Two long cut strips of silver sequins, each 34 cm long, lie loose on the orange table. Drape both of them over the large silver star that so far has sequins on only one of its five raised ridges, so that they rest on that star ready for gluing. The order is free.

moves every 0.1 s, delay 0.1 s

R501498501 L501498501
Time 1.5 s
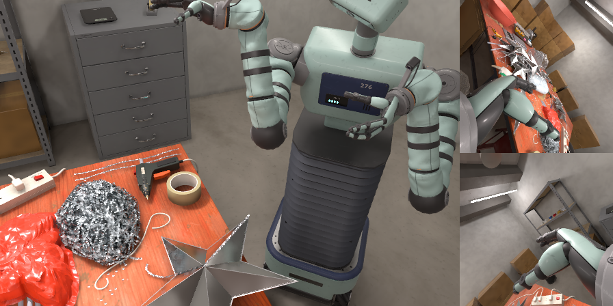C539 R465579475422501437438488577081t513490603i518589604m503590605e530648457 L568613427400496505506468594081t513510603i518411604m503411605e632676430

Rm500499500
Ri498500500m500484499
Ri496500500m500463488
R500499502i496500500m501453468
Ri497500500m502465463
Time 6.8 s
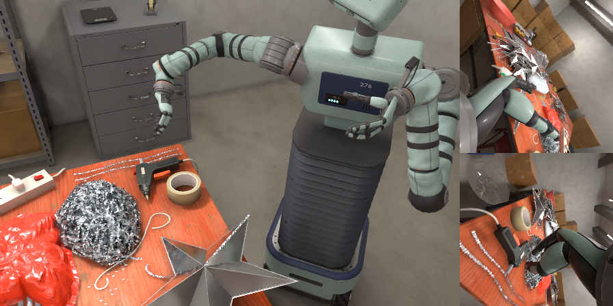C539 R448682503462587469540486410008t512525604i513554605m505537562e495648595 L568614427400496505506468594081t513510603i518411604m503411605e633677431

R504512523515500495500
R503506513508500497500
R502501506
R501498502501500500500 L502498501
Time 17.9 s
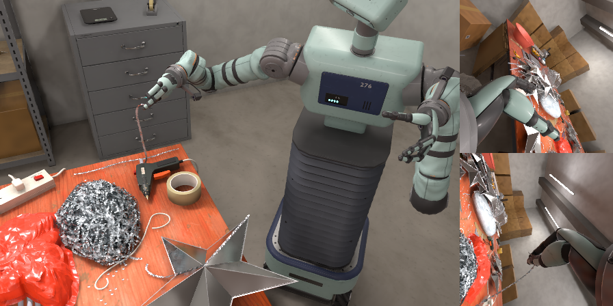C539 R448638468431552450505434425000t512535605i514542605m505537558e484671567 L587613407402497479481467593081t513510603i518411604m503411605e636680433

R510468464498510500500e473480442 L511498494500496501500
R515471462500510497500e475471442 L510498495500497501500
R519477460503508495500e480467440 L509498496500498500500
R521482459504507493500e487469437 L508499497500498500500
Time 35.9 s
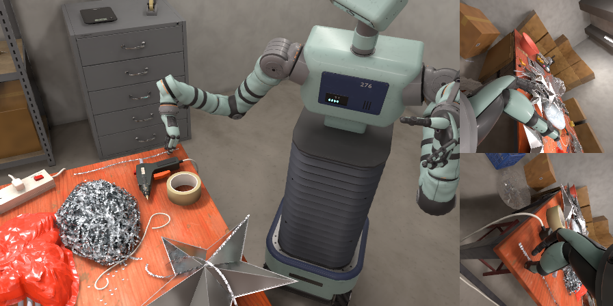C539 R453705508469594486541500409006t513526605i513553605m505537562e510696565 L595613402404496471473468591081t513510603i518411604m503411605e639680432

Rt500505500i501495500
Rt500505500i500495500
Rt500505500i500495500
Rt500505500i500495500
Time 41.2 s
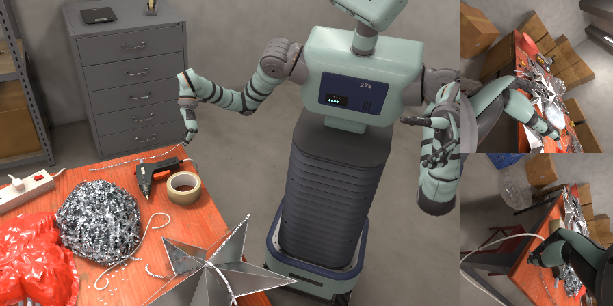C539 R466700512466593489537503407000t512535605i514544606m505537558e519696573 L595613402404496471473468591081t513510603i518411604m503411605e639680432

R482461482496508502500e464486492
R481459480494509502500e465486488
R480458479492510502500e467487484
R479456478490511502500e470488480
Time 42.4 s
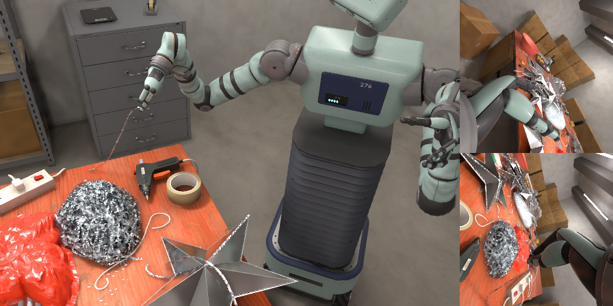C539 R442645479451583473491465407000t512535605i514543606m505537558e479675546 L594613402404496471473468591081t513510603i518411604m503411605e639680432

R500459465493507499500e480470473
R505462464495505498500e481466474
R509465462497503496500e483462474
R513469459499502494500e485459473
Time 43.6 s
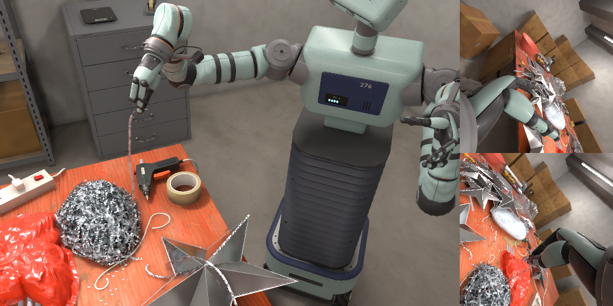C539 R456616427477595481467473409000t512535605i514543605m505537558e469633507 L594613402404496471473468591081t513510603i518411604m503411605e639680432

R519507464503505493500
R516508470502505495500
R514508475501505497500
R511507482501504498500
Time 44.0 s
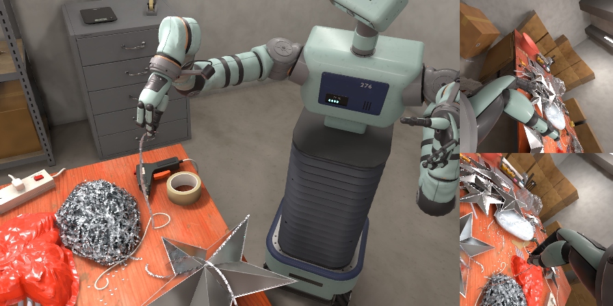C539 R464619411486598487456482412000t512535605i514543605m505537558e476630492 L595613402404496471473468591081t513510603i518411604m503411605e639680432

R508505487501503499500
R505503493500502500500
R503501497500501500500
hold
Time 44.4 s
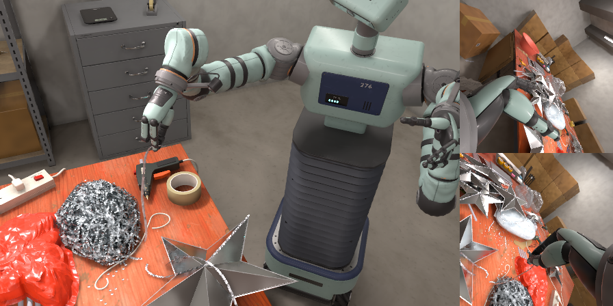C539 R467622404488599489451484414000t512535605i514543605m505537558e480630486 L595613402404496471473468591081t513510603i518411604m503411605e639680432

hold
hold
hold
hold
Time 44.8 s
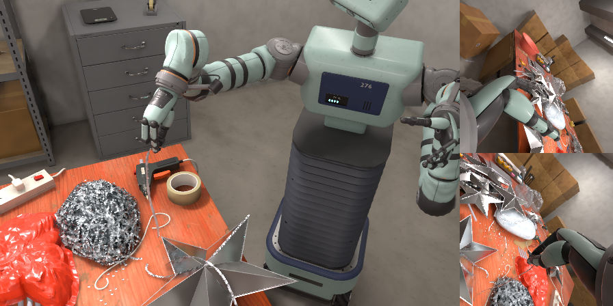C539 R467623404488599489451485414000t512535605i514543605m505537558e480630486 L595613402404496471473468591081t513510603i518411604m503411605e639680432

hold
hold
hold
hold
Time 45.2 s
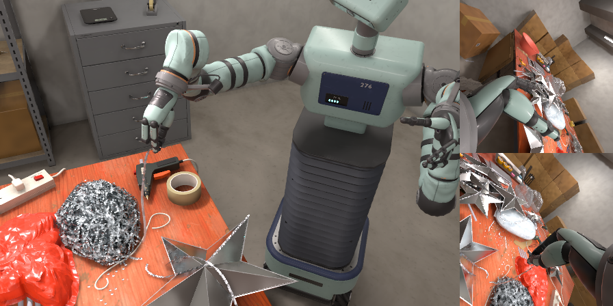C539 R467623404488599489451485414000t512535605i514543605m505537558e480630486 L595613402404496471474468591081t513510603i518411604m503411605e639680432

hold
hold
hold
hold
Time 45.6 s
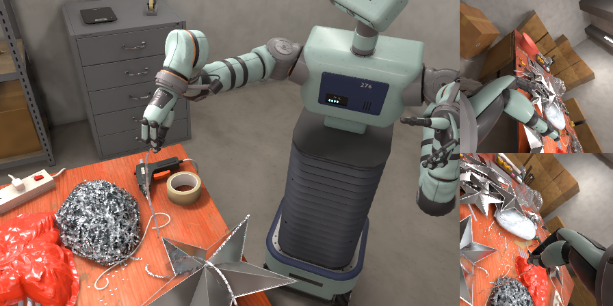C539 R467623404488599489451485414000t512535605i514543605m505537558e480630486 L595613402404496471474468591081t513510603i518411604m503411605e639680432

hold
hold
hold
hold
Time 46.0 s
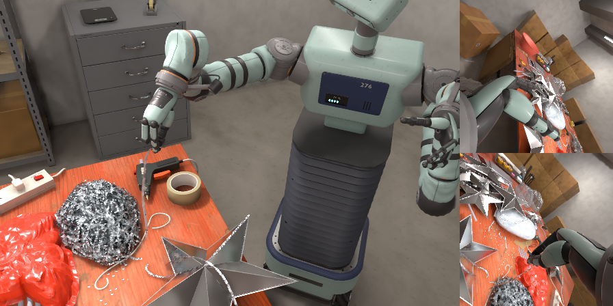C539 R467623404488599489451485414000t512535605i514543605m505537558e480630486 L595613402404496471474468591081t513510603i518411604m503411605e639680432

hold
hold
hold
hold
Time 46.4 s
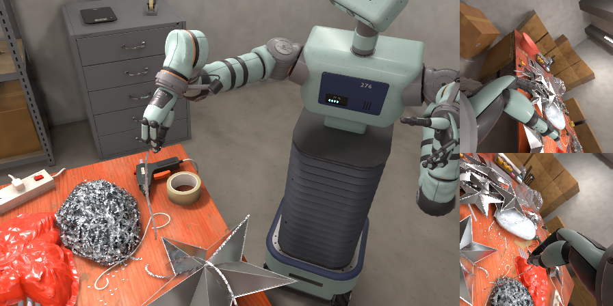C539 R467623404488599489451485414000t512535605i514543605m505537558e480630486 L595613402404496471474468591081t513510603i518411604m503411605e639680432

hold
hold
hold
hold
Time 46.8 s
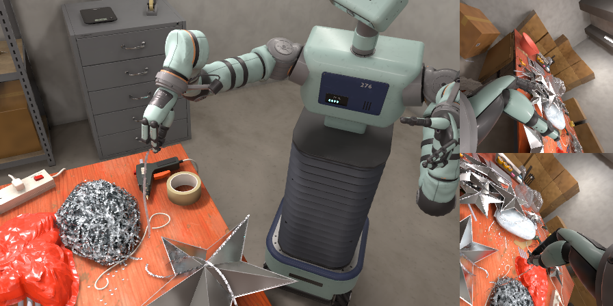C539 R467623404488599489451485414000t512535605i514543605m505537558e480630486 L595613402404496471474468591081t513510603i518411604m503411605e639680432

hold
hold
hold
hold
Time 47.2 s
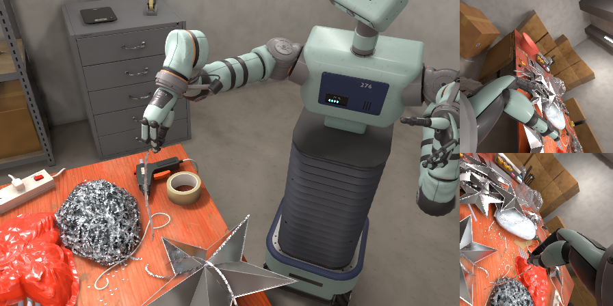C539 R467623404488599489451485414000t512535605i514543605m505537558e480630486 L595613402404496471474468591081t513510603i518411604m503411605e639680432

hold
hold
hold
hold
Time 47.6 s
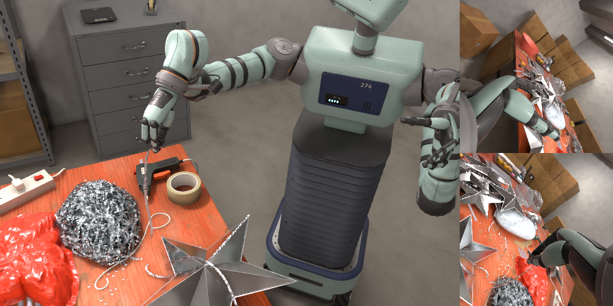C539 R467623404488599489451485414000t512535605i514543605m505537558e480630486 L595613402404496471474468591081t513510603i518411604m503411605e639680432

hold
hold
hold
hold
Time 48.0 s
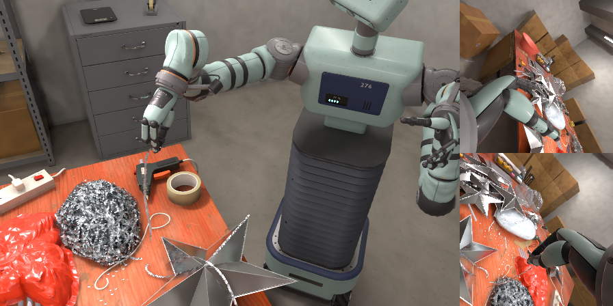C539 R467623404488599489451485414000t512535605i514543605m505537558e480630486 L595613402404496471474468591081t513510603i518411604m503411605e639680432

hold
hold
hold
hold
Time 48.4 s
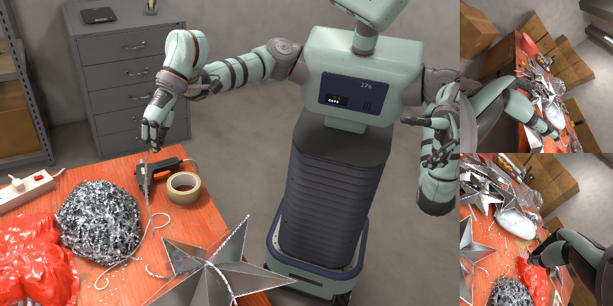C539 R467623404488599489451485414000t512535605i514543605m505537558e480630486 L595613402404496471474468591081t513510603i518411604m503411605e639680432

hold
hold
hold
hold
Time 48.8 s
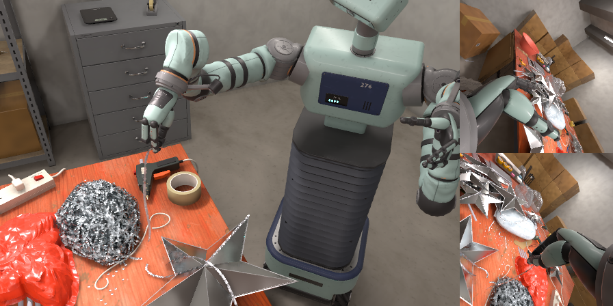C539 R467623404488599489451485414000t512535605i514543605m505537558e480630486 L595613402404496471474468591081t513510603i518411604m503411605e639680432

hold
hold
hold
hold
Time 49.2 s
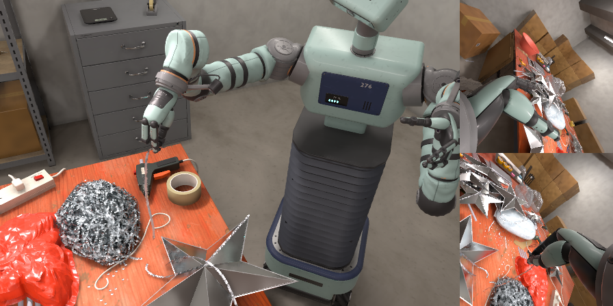C539 R467623404488599489451485414000t512535605i514543605m505537558e480630486 L595613402404496471474468591081t513510603i518411604m503411605e639680432

hold
hold
hold
hold
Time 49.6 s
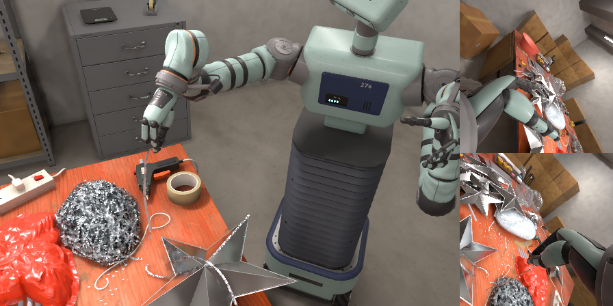C539 R467623404488599489451485414000t512535605i514543605m505537558e480630486 L595613402404496471474468591081t513510603i518411604m503411605e639680432

hold
hold
hold
hold
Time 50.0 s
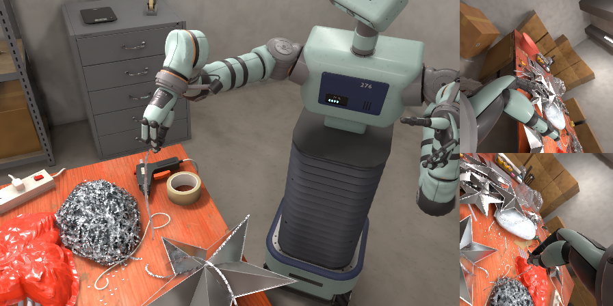C539 R467623404488599489451485414000t512535605i514543605m505537558e480630486 L595613402404496471474468591081t513510603i518411604m503411605e639680432

hold
hold
hold
hold
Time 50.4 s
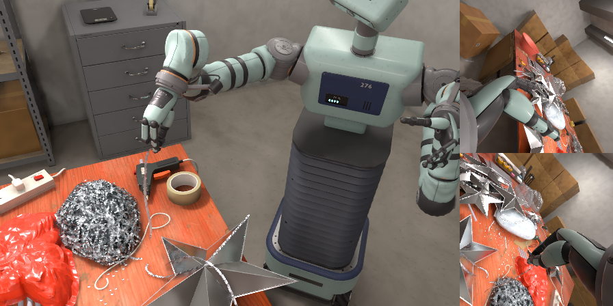C539 R467623404488599489451485414000t512535605i514543605m505537558e480630486 L595613402404496471474468591081t513510603i518411604m503411605e639680432

hold
hold
hold
hold
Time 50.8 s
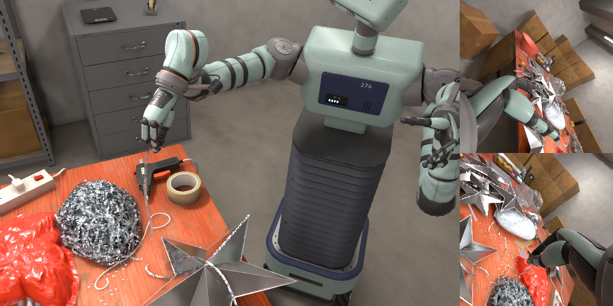C539 R467623404488599489451485414000t512535605i514543605m505537558e480630486 L595613402404496471474468591081t513510603i518411604m503411605e639680432

hold
hold
hold
hold
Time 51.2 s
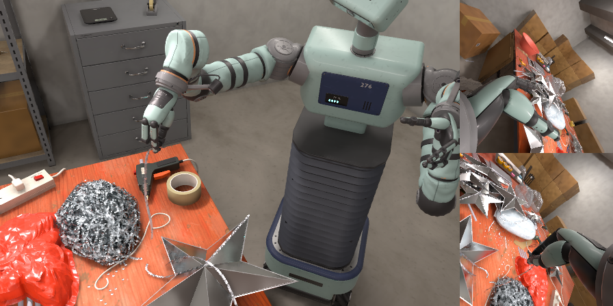C539 R467623404488599489451485414000t512535605i514543605m505537558e480630486 L595613402404496471474468591081t513510603i518411604m503411605e639680432

hold
hold
hold
hold
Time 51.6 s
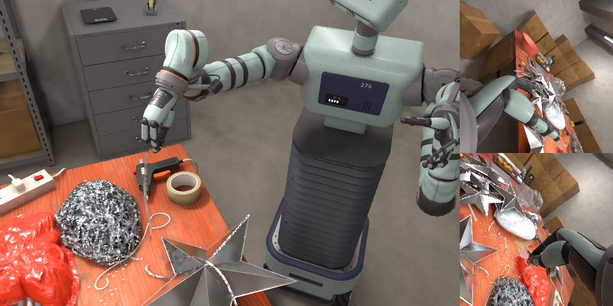C539 R467623404488599489451485414000t512535605i514543605m505537558e480630486 L595613402404496471474468591081t513510603i518411604m503411605e639680432

hold
hold
hold
hold
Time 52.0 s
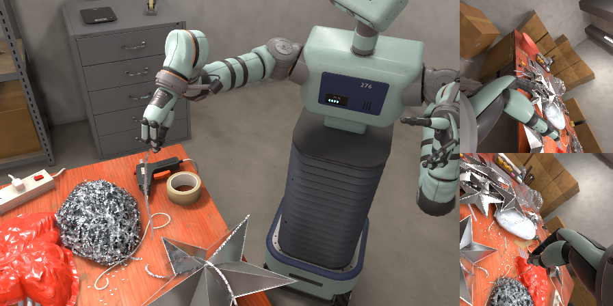C539 R467623404488599489451485414000t512535605i514543605m505537558e480630486 L595613402404496471474468591081t513510603i518411604m503411605e639680432

hold
hold
hold
hold
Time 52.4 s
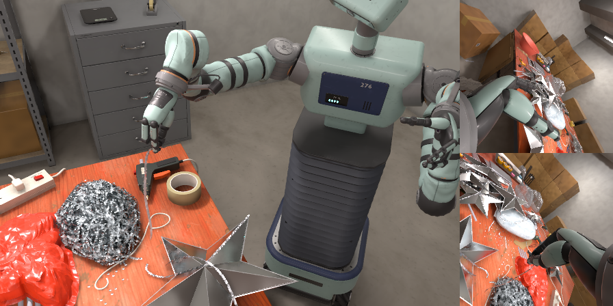C539 R467623404488599489451485414000t512535605i514543605m505537558e480630486 L595613402404496471474468591081t513510603i518411604m503411605e639680432

hold
hold
hold
hold
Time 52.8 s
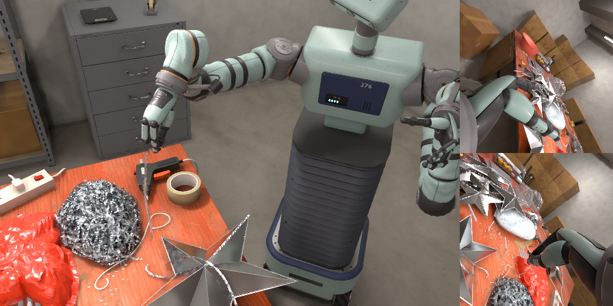C539 R467623404488599489451485414000t512535605i514543605m505537558e480630486 L595613402404496471474468591081t513510603i518411604m503411605e639680432

hold
hold
hold
hold
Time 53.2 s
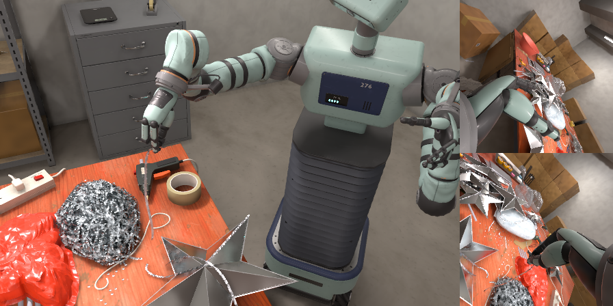C539 R467623404488599489451485414000t512535605i514543605m505537558e480630486 L595613402404496471474468591081t513510603i518411604m503411605e639680432

hold
R502502501
R502507500
R502514498
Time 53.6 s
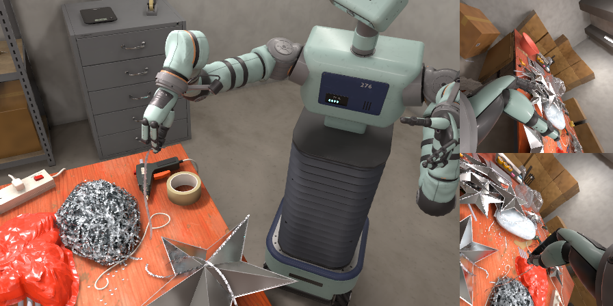C539 R467623404488599489451484414000t512535605i514543605m505537558e480630486 L595613402404496471474468591081t513510603i518411604m503411605e639680432

R503520497499501500500
R510524494498502499500
R519526491497503499500
R528527489495504499500
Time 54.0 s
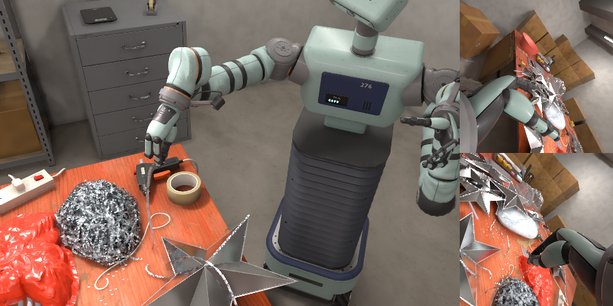C539 R469632402488599488450484415000t512535605i514543605m505537558e479636487 L595613402404496471474468591081t513510603i518411604m503411605e639680432

R535527488494505499500
R538526488494505498500
R540525489495505498500
R541524490495505499500
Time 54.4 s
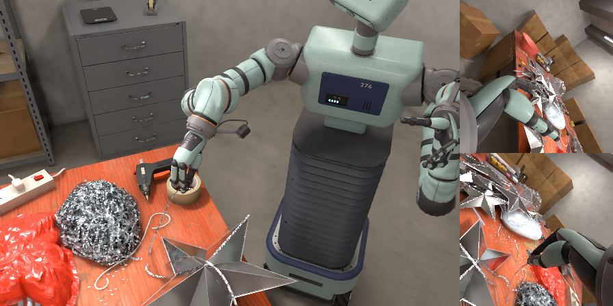C539 R483645396489597481444478420000t512535605i514543605m505537558e482645485 L595613402404496471474468591081t513510603i518411604m503411605e639680432

R542523491495504499500
R542523491495504499500
R542523491496504499500
R541524491496504498500
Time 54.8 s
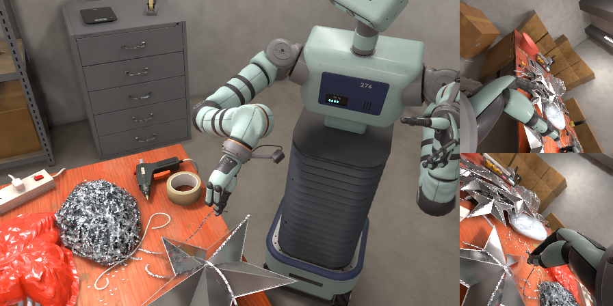C539 R503657391489596473437472427000t512535605i514543605m505537558e492656478 L595613402404496471473468591081t513510603i518411604m503411605e639680432

R537527489495505498500
R528532485494505499500
R519535482493506499500
R513530478494505499500
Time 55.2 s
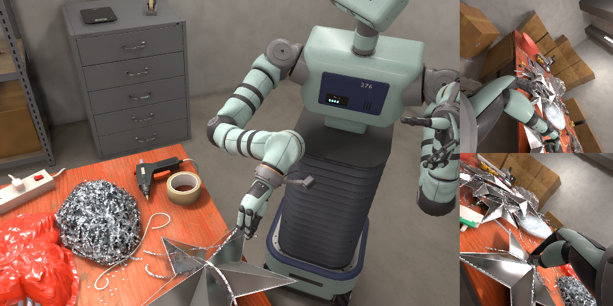C539 R516669385489594468432469433000t512535605i514543605m505537558e500662475 L595613402404496471473468591081t513510603i518411604m503411605e639680432

R511523476496503499500
R513514479497501499500e516493487
R513507483
R510502488499500500500
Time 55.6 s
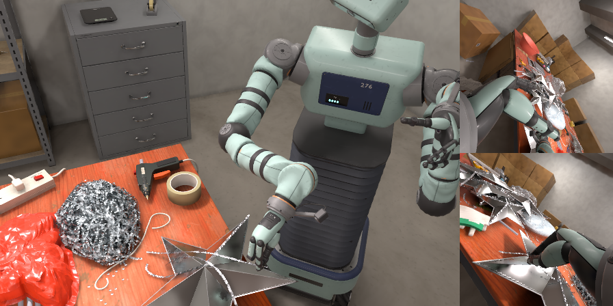C539 R522680375488592463428466439000t512535605i514543605m505537558e508663470 L595613402404496471473468591081t513510603i518411604m503411605e639680432

R506501493
R503499497
hold
hold
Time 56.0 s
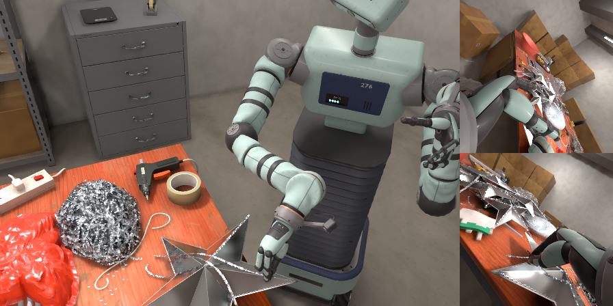C539 R525681371488592462428466440000t512535605i514543605m505537558e512661467 L595613402404496471474468591081t513510603i518411604m503411605e639680432

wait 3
R499498501
hold
R499498502
hold
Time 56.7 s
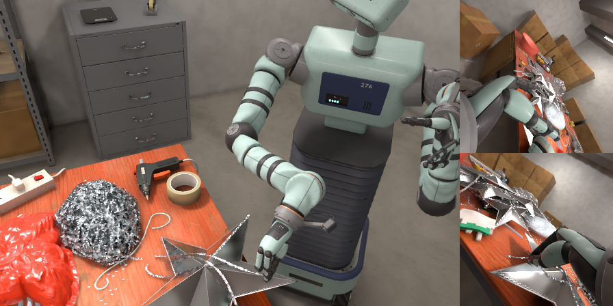C539 R525681371488592462428466440000t512535605i514543605m505537558e512661467 L595613402404496471474468591081t513510603i518411604m503411605e639680432

hold
Rt501506498i501495498
Rt501500499i500501500m500500501
Rt500489500i499512501m500500503
Rt501481500i499519500m500500504
Rt500482500i499517500m500500504
